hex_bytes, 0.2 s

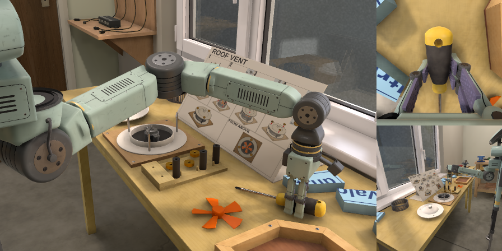R 273 549 779, 0 100 0, -58 0 -81, 36. Base. Camera 568, 0 40 92, 100 -1 0

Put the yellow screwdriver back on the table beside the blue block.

7FC7FF80380080080095C800800800
